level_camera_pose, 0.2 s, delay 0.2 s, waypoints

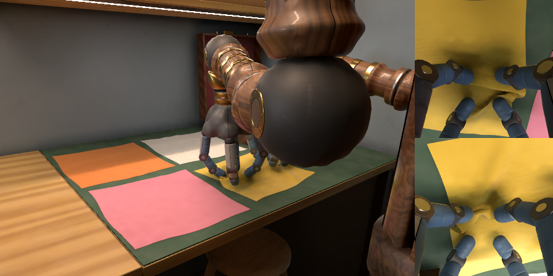R 187 304 859, -14 98 -12, -98 -13 14, 46, tips 0 -33 176, 32 0 176, 0 32 176, -31 0 176. L 77 303 751, 15 98 11, -11 13 -99, 45, tips 0 33 176, 31 0 176, 0 -32 176, -32 0 176. Base. Camera 324, 1 28 96, 100 -3 0
R547576465486598488402487514046t500500500i500500500m500500500r500500500 L519576438515598511489513401045t500500500i500500500m500500500r500500500 B500500500

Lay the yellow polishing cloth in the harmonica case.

R547577466485598488402487513041t500502501i498500500m500498500r503500499 L518577438515598512488514402040t500498500i497500499m500503499r503500500 B499501500
